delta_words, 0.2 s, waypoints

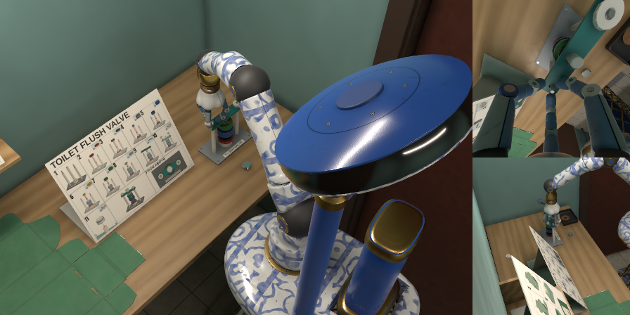R -75 1307 1203, 1 100 0, 74 0 -67, 22, tips 0 -19 146, 16 10 146, -17 9 146. Base. Camera 1472, 0 78 63, 100 0 0

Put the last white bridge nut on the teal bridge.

R down 1 near 1 cw 12 open 1t500499500i500500500m500500500 B500500500
